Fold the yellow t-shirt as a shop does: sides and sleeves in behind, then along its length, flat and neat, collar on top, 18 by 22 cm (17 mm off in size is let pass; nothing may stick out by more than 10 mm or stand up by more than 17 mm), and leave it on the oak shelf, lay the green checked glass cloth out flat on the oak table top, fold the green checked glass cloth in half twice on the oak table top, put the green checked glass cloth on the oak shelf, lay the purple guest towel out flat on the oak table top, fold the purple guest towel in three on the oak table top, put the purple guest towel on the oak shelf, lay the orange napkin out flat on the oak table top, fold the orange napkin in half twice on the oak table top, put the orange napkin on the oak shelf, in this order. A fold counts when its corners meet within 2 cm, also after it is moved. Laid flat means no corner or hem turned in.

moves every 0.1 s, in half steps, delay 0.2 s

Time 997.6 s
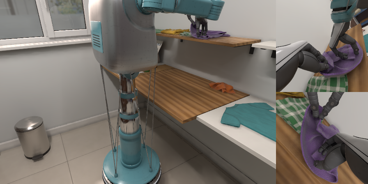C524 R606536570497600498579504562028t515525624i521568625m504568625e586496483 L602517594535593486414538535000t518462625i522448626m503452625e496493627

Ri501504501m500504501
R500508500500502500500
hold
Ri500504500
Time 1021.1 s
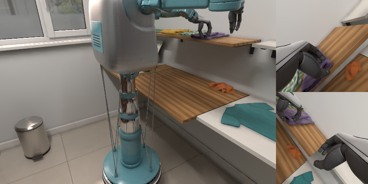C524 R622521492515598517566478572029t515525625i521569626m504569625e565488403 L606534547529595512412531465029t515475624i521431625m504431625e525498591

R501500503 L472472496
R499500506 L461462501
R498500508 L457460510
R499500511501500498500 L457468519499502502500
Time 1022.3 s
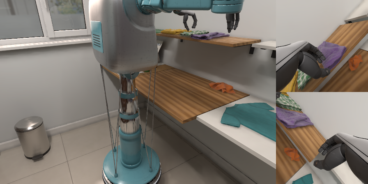C524 R622520498517597517568476569029t515525625i521569626m504569625e568489406 L584522562527596509409528470029t515475624i521431625m504431625e513495612

R502498517503504499500 L461494549498506503500
R501496519 L461496549500506504500
R501498523501504498500e515498518 L461498552500506504500
R505498528501504498500 L463500553500508504500
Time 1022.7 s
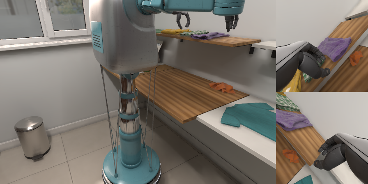C524 R622520502518597518569474567029t515525625i521569626m504569625e571490409 L575521572526596507407527474029t515475624i521431625m504431625e503494623

R505498532501506498500 L463504553500508504500
R506498533501506498500 L466506552498508503500
R506496533502506497500 L466504552498508503500
R505498535502506497500 L465504554500510504500
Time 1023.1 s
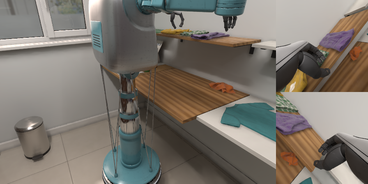C524 R623519509520596518571473565029t515525625i521569626m504569625e575491414 L567521583523597506405524479029t515475624i521431625m504431625e489494632

R505498535501506498500 L465504554499510506500
R505498535503504499500 L465504554499508506500e430486518
R505498535504504498500 L468504553500508504500
R505498531502506497500 L467504550500508504500
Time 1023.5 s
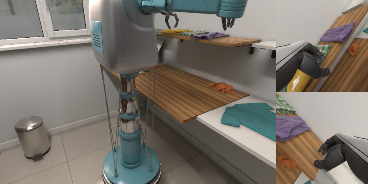C524 R624519516522596518573471561029t515525625i521569626m504569625e579493421 L559522595520598503403520486029t515475624i521431625m504431625e473493637

R504498525 L473502540500506504500
R503498518 L483502525499504502500
R502500508500502500500 L493502512
hold
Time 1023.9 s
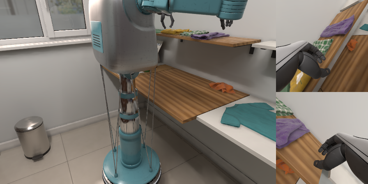C524 R625518522524595519575469559029t515525625i521569626m504569625e583494427 L553523604518598502402518491029t515475624i521431625m504431625e460491640

hold
hold
B500505500
B500517500
B500532501
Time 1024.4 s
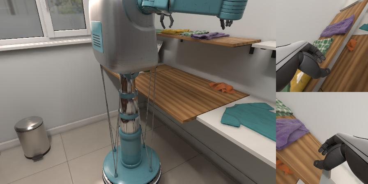C524 R625518523524595519575469558029t515525625i521569626m504569625e583494428 L552523605518598502402518491029t515475624i521431625m504431625e458491640

R495498509 B500543501
B500546501
B500540501
B500526501
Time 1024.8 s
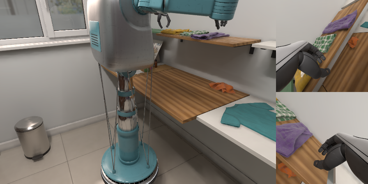C524 R619518533524595519575469558029t515525625i521569626m504569625e577494439 L546523616518598502402518491029t515475624i521431625m504431625e452491650

hold
hold
B500500500
B500502507
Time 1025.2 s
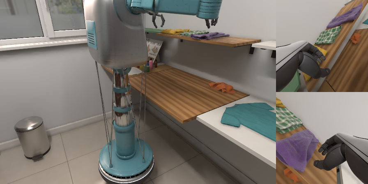C524 R613518546525595518575469559029t515525625i521569626m504569625e571494450 L539523628518598501402518491029t515475624i521431625m504431625e445491661

B500501523
B499499540
B499498549
B499499547
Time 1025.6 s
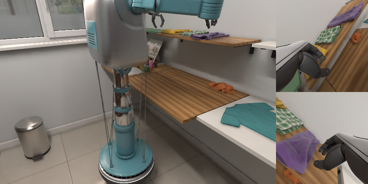C524 R612518550524595520573469561029t515525625i521569626m504569625e574494453 L537523629518598502402518488029t515475624i521431625m504431625e441491660

B499499535
B500500516
hold
hold
